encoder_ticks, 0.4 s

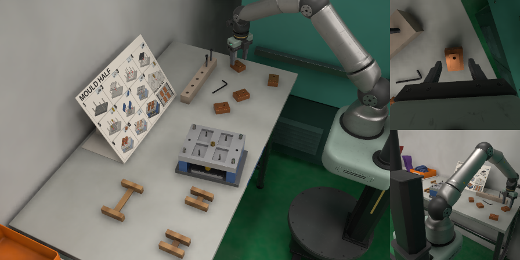R joints 9 44 -12 82 9 55 5, 618 -176 909, 0 -1 -100, -46 -89 1, 61. Torso joints 509. Base. Camera 140 1263 1991, 30 -63 -72, -90 -43 0
2154,2546,1916,2983,2153,2672,2100,61,509,0,0,2048

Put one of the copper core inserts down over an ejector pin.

2155,2555,1920,2994,2153,2652,2094,61,509,0,0,2048
